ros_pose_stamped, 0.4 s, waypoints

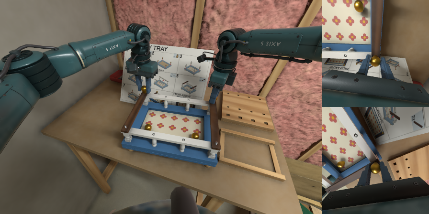R 568 -136 147, 0 0 -100, 91 -41 0, 27. L 595 142 148, 1 -1 -100, 29 96 0, 29. Base. Head 7 41. Camera 113 11 481, 75 10 -66, 13 -99 0
right_pose: {position: {x: 0.5682, y: -0.1362, z: 0.1474}, orientation: {x: -0.841, y: -0.541, z: -0.001, w: 0.002}}
right_gripper: {position: 0.0266}
left_pose: {position: {x: 0.5947, y: 0.1425, z: 0.1477}, orientation: {x: 0.145, y: 0.989, z: -0.003, w: 0.005}}
left_gripper: {position: 0.0293}
base: {forward: 0.0000, left: 0.0000, turn_left: 0.000}
head: {pan: 0.128, tilt: 0.720}

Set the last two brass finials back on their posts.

right_pose: {position: {x: 0.5680, y: -0.1363, z: 0.1492}, orientation: {x: -0.840, y: -0.542, z: -0.001, w: 0.002}}
right_gripper: {position: 0.0403}
left_pose: {position: {x: 0.5946, y: 0.1425, z: 0.1498}, orientation: {x: 0.147, y: 0.989, z: -0.003, w: 0.004}}
left_gripper: {position: 0.0351}
base: {forward: 0.0002, left: 0.0003, turn_left: 0.000}
head: {pan: 0.130, tilt: 0.720}
